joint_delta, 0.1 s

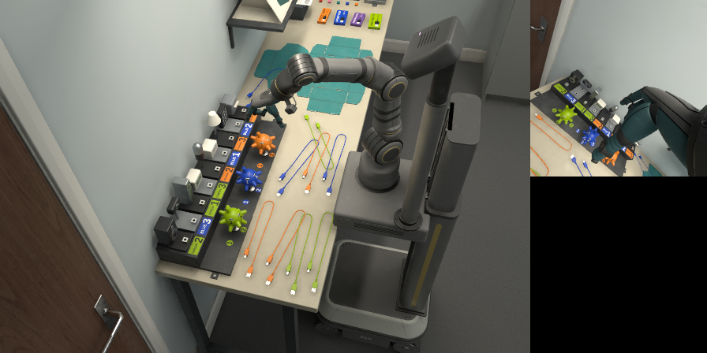R joints -40 -4 3 71 -24 85 38, 377 208 477, 0 0 -100, 100 0 0, 61, tips 13 -11 103, 13 89 104, 5 36 63. Torso joints 576. Base. Camera 19 1189 1491, 23 -60 -77, -96 -28 -7

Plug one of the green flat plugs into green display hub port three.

R500502500499499500501501t500500500i500500500m501501500 B499500500
